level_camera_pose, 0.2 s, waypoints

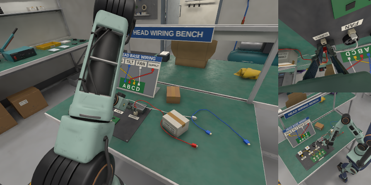R -81 541 626, 43 76 49, -78 4 62, 17. Base. Camera 1408, -4 56 83, 100 8 0
R480635407543576549422504562017 B500500500

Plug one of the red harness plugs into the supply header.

R480636406542576550421503562000
